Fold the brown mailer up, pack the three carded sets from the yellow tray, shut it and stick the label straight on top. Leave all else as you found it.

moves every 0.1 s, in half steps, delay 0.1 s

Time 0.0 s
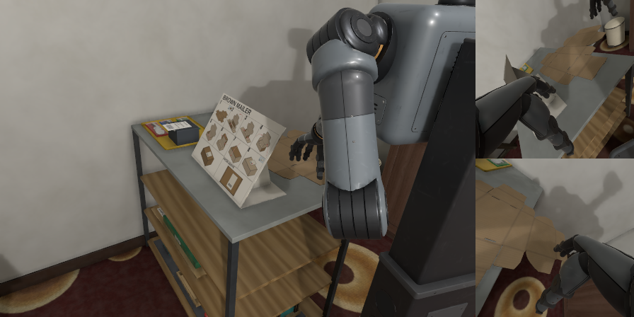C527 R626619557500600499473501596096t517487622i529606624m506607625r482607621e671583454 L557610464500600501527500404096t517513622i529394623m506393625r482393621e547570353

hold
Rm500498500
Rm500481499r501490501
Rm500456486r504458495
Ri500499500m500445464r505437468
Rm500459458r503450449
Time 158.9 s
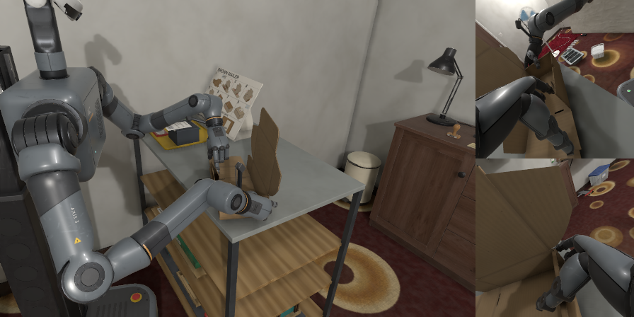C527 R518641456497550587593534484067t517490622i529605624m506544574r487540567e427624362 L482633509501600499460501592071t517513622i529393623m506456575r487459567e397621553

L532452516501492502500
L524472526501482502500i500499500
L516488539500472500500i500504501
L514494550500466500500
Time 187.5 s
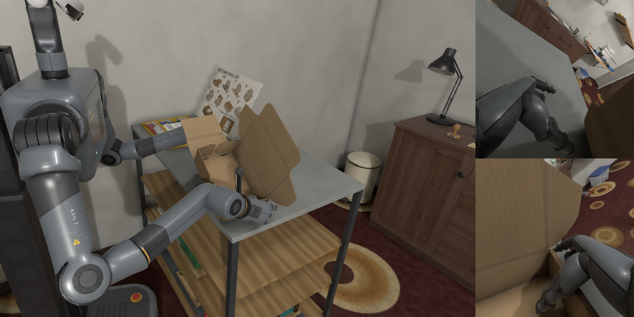C527 R518643456497550587593533485071t517487622i529606624m506544575r487540567e426625362 L504638509536528411417467456071t517513622i529394623m506456575r487459567e376638526

R499494498 L476506534498494492500
R499492496 L476506534500494492500
R499488496 L476504534500496492500
R499488498e506492492 L475504534500496494500
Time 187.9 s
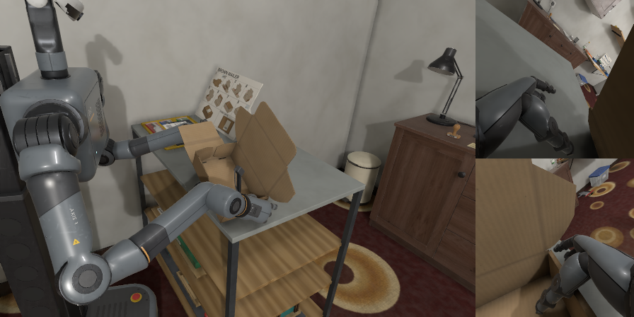C527 R518642456497550587593533484071t517487622i529606624m506544575r487540567e426624362 L499639517542524412417471452071t517513622i529394623m506456575r487459567e369638527

R499488498 L472504533506498498500
R499488498 L472502533513500501500
R501486496 L472500531518502503500
R499488498 L470500532518504503500
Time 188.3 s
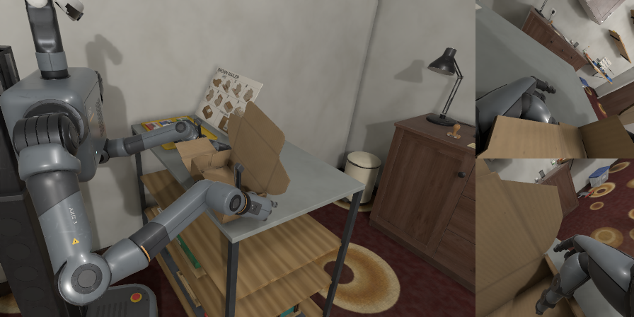C527 R518639455497550587593533484071t517487622i529606624m506544575r487540567e427623360 L493640524543529415417476450071t517513622i529394623m506456575r487459567e364636530

R499488498 L470500532518504503500
R501488498 L470500532518502503500
R501488496 L469500530518502503500
R499488496 L470502527520502505500
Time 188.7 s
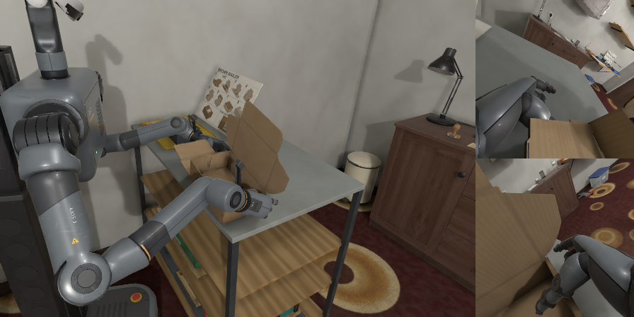C527 R518637454497550587593533484071t517487622i529606624m506544575r487540567e427622360 L486640531541542419417481448071t517513622i529394623m506456575r487459567e358633535

R499492498 L470502525523500506500
L470500525523500508500
L470500525523500508500
L471500523523500506500
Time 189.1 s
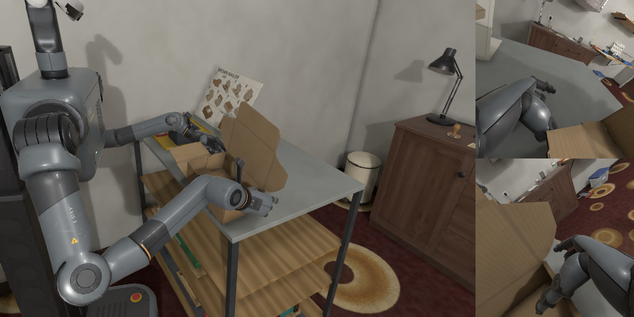C527 R518635454497550587593533485071t517487622i529606624m506544575r487540567e427622359 L479641538538557427417485445071t517513622i529394623m506456575r487459567e353631538

L481502514514500504500
hold
hold
hold
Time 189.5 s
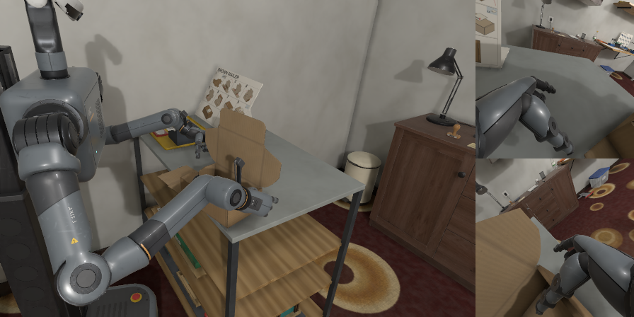C527 R518635454497550587593533485071t517487622i529606624m506544575r487540567e427622359 L476642540537564432418488444071t517513622i529394623m506456575r487459567e351630539

hold
hold
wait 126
R513488486 L495500483510508499500
R523476471 L492498465520516496500
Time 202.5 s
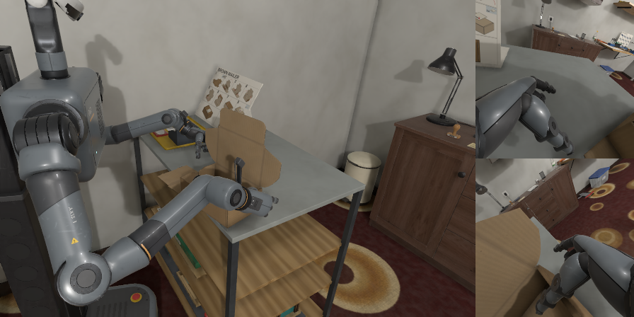C527 R518635454497550587593533485071t517487622i529606624m506544575r487540567e428621359 L476642540536564433417489445071t517513622i529394623m506456575r487459567e351629539

R512474463 L490498459524518495500
R495476460 L488498458524518495500
R475470455 L488498458524518495500
R461466453496498499500 L488498460524518495500
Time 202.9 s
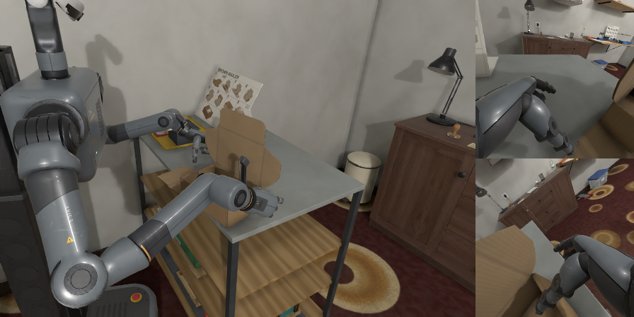C527 R520629445497550587593533484071t517487622i529606624m506544575r487540567e425617352 L473642531530575441410501456071t517513622i529394623m506456575r487459567e348628540

R467474466486490496500 L488498458524518495500
R480484481477482494500 L488500460522516496500
R487490491473478493500 L493502477512510497500
R484490496471476492500 L498500494504504499500
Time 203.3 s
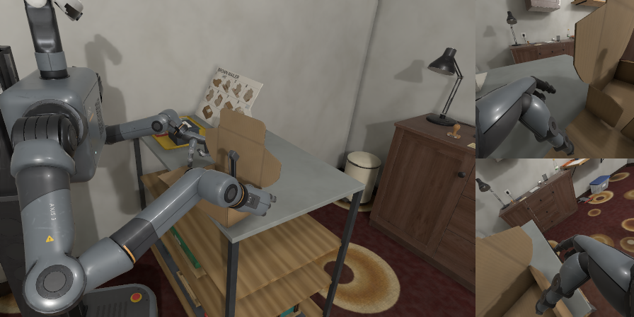C527 R513625439492560580595528489071t517487622i529606624m506544575r487540567e426609345 L471642523526583451406510468071t517513622i529394623m506456575r487459567e347627540

R483488499471476492500 L500500500
R484486501472478491500
R482488501472478491500
R484488501472476491500
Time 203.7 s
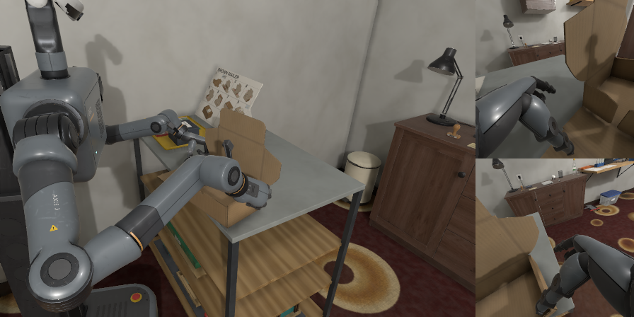C527 R509623438484576563598520501071t517487622i529606624m506544575r487540567e431601343 L471642523526583451406511469071t517513622i529394623m506456575r487459567e347627540

R484488503472476491500
R484486503472478491500
R482486503471478492500
R484488503471478492500
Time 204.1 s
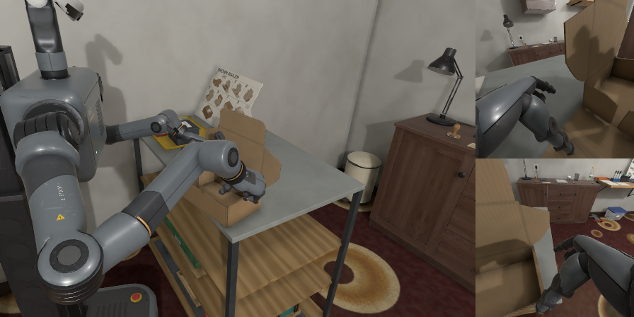C527 R505620437480589541598515515071t517487622i529606624m506544575r487540567e437594343 L471642523526583451406511468071t517513622i529394623m506456575r487459567e347627540

R485490504473478493500
R485492504473478493500
R484496509472476491500
R482500511471476492500
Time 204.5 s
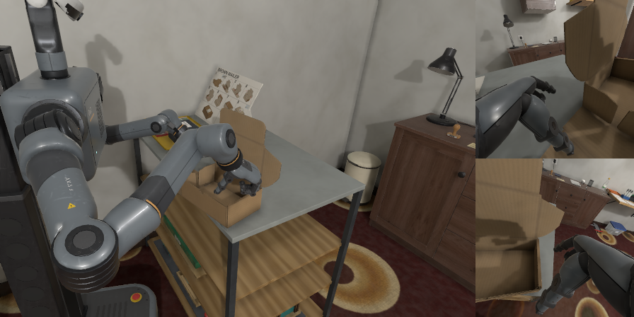C527 R502619437480596518595514528071t517487622i529606624m506544575r487540567e444589345 L471642523526583451406511468071t517513622i529394623m506456575r487459567e347627540

R482506516471478492500
R481512522472478491500
R480518525472478491500
R481518522475480493500
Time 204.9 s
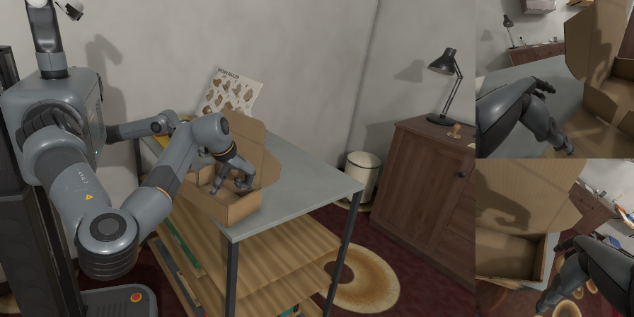C527 R498621440486599493590516541071t517487622i529606624m506544575r487540567e451589351 L471642523526583451406511468071t517513622i529394623m506456575r487459567e347627540

R489512513484488496500
hold
R500500500500498500500
hold
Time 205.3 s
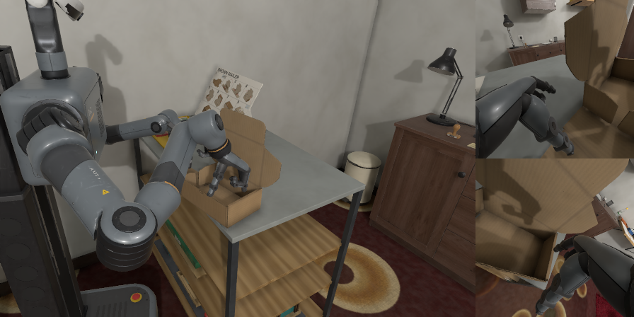C527 R496623442489598482587518546071t517487622i529606624m506544575r487540567e454589354 L471642523526583451406511468071t517513622i529394623m506456575r487459567e347627540

hold
hold
hold
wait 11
R503512497 L498514501
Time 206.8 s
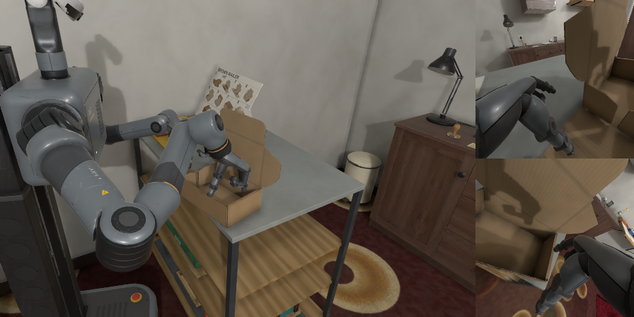C527 R496623442489598483587518547071t517487622i529606624m506544575r487540567e454589354 L471642523526583451406511468071t517513622i529394623m506456575r487459567e347627540

R505524494 L498530499
R503528497 L498532499
R500524500 L500526500
R498514501 L500518500
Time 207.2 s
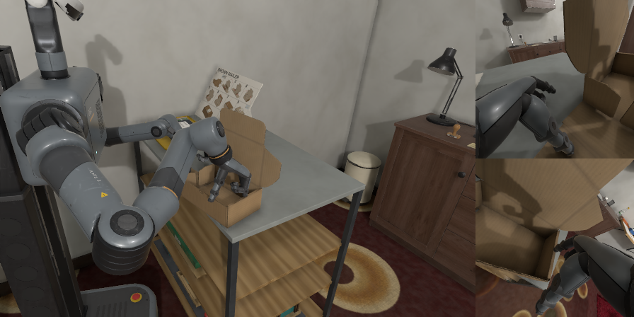C527 R497627442490598483587517547071t517487622i529605624m506544575r487540567e452591353 L470647523526583451406511468072t518514622i529394623m506456575r487459567e346627539

hold
R502510499 Lt497499500
R502510499499500502500i500499500
hold
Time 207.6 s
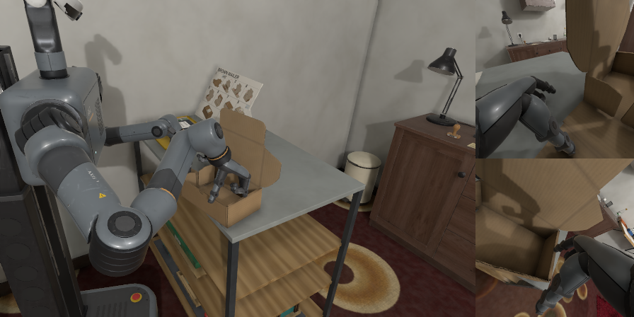C527 R497628442491598484587515547071t517487622i529605624m506544575r487540567e452591353 L470648523525583451405509469071t519513622i529394623m506456575r487459567e346627540

Lt496499500
hold
Lt495499500
hold
Ri500499500
Ri500498500 Lt495499499
Ri499497501 Lt494499499
Ri499495502
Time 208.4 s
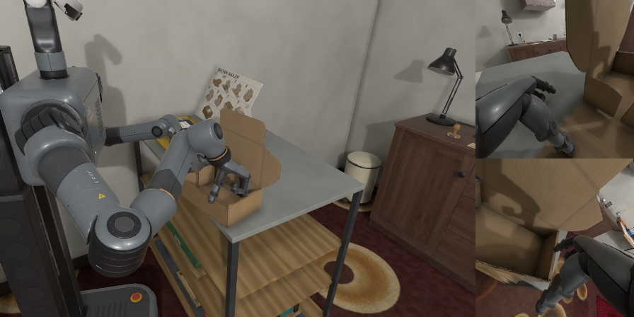C527 R497628442492598484587515547071t517487622i529606623m506544575r487540567e452591353 L470647523524583450405509469071t518513621i529394623m506456575r487459567e346627540

Ri499493502
Ri499491502 Lt494497500
Ri499490503
Ri499489503 Lt494495500
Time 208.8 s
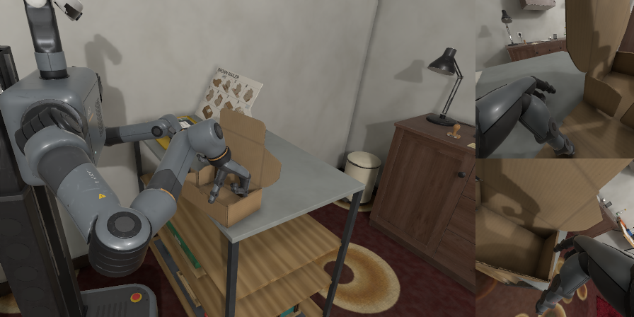C527 R497628442492598484587515547070t517487622i529604623m506544575r487540567e452591353 L470647523524583450405509469072t518514621i529394623m506456575r487459567e346627540

Ri499488503 Lt494494501
Ri499488503 Lt494493501
Ri499488503 Lt494494501
hold
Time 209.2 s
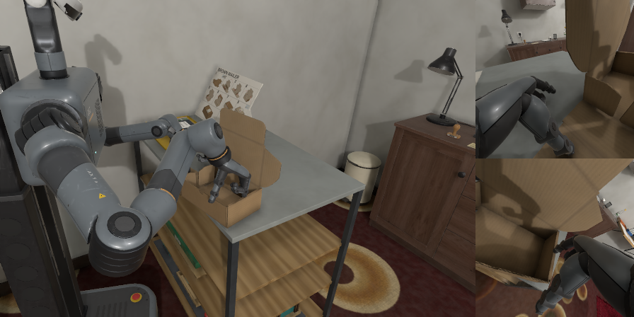C527 R497627442492598484587515547069t517487622i529601625m506544575r487540567e452591353 L470647523524583450405509469071t518513621i529394623m506456575r487459567e346627540

hold
Lt493495500
hold
Ri499492501
hold
Ri499493501
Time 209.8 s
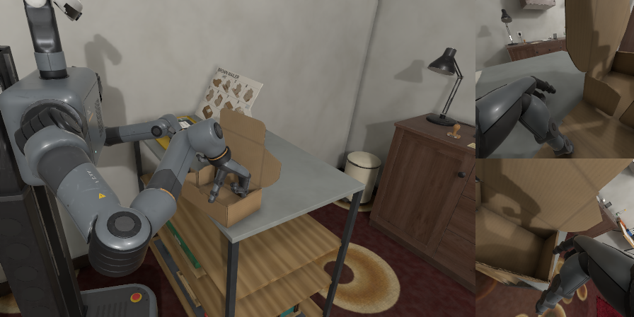C527 R497627442492598484587515547068t517487622i528599625m506544575r487540567e452591353 L470647522524583450405508469070t518512621i529394623m506456575r487459567e346627540

hold
hold
Ri499492502
hold
hold
Lt493495500
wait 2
Ri499493501 Lt493495501
hold
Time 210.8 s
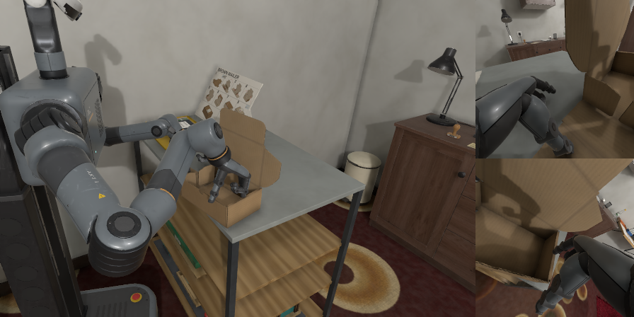C527 R497627442492598484587515547068t517487622i528599626m506544575r487540567e452591353 L470647522524583450405508469070t517512621i529394623m506456575r487459567e346627540

Ri499494501 L504514501
L510514505503502495500t493494501
L522514510503508495500
Ri499493501 L534514517503512495500
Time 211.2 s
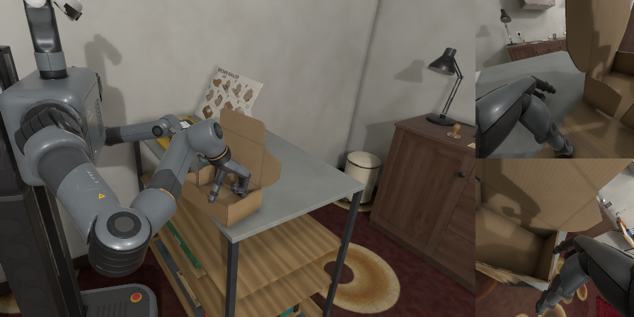C527 R497627442492598484587515547068t517487622i528599625m506544575r487540567e452591353 L472647523523583450405509471072t517514621i529394623m506456575r487459567e349627542

L540514522501514496500
L544514523501514496500
L548514522503516495500t492493500
L552514520503518495500
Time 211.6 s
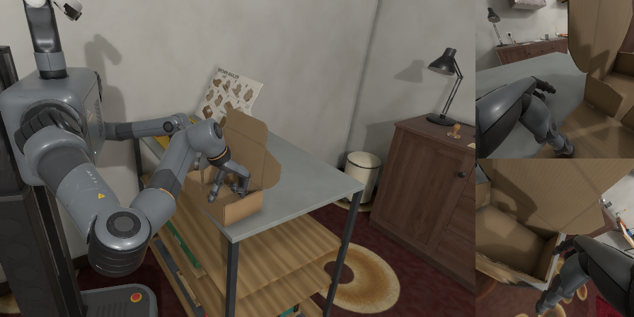C527 R497627442492598484587515547066t517487622i528595626m506544575r487540567e452591353 L480647527517583447402508482072t518513621i529394623m506456575r487459567e359625550

L556516521503520495500
L560516520503520495500t491494500
L559516518503520495500
L563516515501520496500
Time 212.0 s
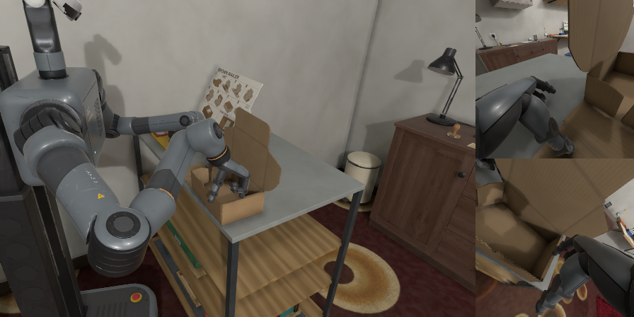C527 R497627442492598484587515547065t517487622i528594626m506544575r487540567e452591353 L491647530509583445400508496071t518513621i529394623m506456575r487459567e374621557

L562516513501520496500t490494500
L562516511502520493500
L561516509502520493500t489494500
L558516506500520494500
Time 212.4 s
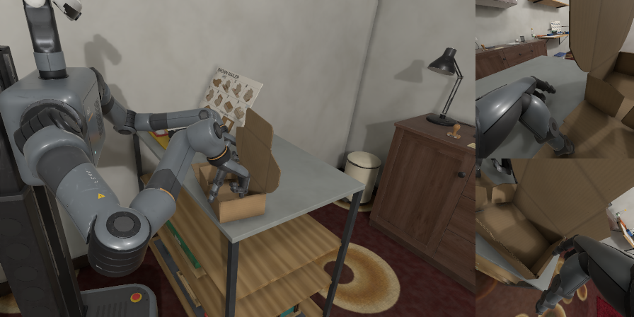C527 R497627442492598484587515547066t517487622i528595626m506544575r487540567e452591353 L504647532501583444401508511070t518512621i529394623m506456575r487459567e390618559

Ri499496501 L556516505500518494500
L551516502500516494500
L548516501500516494500t488494500
L541518498501516496500
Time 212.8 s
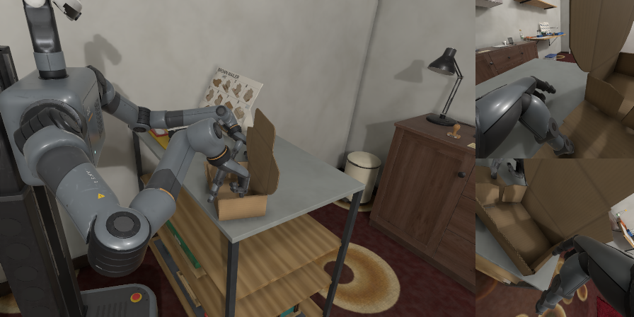C527 R497627442492598484587515547066t517487622i528595626m506544575r487540567e452591353 L514647532494583444403509523070t518512621i529394623m506456575r487459567e405614556

Ri499496501 L535518498501512496500
L523516500500508494500
Ri499497500 L511516501
hold
